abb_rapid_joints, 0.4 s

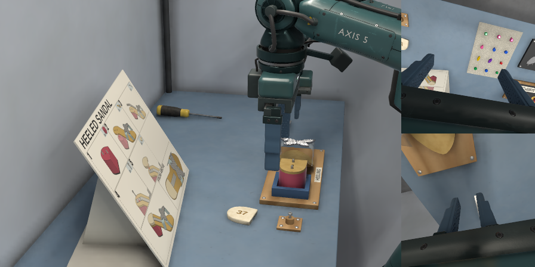R joints 98 51 -102 117 -93 93 -25, 400 -237 97, 0 -20 -98, 100 0 0, 28. L joints 2 113 16 100 117 -103 16, 349 449 307, 0 0 -100, 0 100 0, 110. Torso joints 379. Base. Camera 252 1291 683, 23 -89 -39, -97 -24 -2
T_ROB_R: MoveAbsJ [98.0,51.2,-102.2,117.2,-93.0,92.7,-24.6], vmax, fine, tool0;
T_ROB_R: g_MoveTo 28.4;
T_ROB_L: MoveAbsJ [2.4,113.0,15.9,100.2,116.6,-102.6,15.9], vmax, fine, tool0;
T_ROB_L: g_MoveTo 110.0;
Set_torso [379.5];
Set_base [0.0,0.0,0.0];

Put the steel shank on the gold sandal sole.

T_ROB_R: MoveAbsJ [93.4,57.9,-107.1,113.3,-103.7,89.1,-34.6], vmax, fine, tool0;
T_ROB_L: MoveAbsJ [2.4,112.8,15.7,100.3,116.4,-102.5,16.0], vmax, fine, tool0;
Set_torso [380.7];
Set_base [-0.1,-0.1,0.0];
